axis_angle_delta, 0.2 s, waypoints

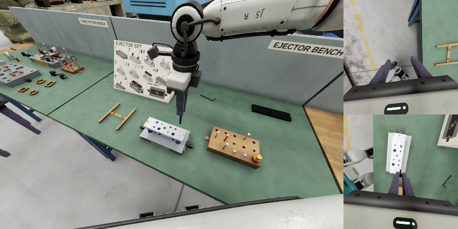R 433 -78 184, 0 -1 -100, 86 -51 0, 11. L 376 441 171, 0 0 -100, 87 -50 0, 72. Base. Head -7 49. Camera 148 -9 494, 65 -8 -75, -12 -99 0

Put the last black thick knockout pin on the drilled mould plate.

right position: 2.2 4.9 -0.3; rotation: 0.62 -0.78 0.05 0.5; gripper: 0.0
left position: 0.0 0.0 0.0; rotation: -0.99 -0.09 -0.07 0.1
base: 0.0 0.0 0.0
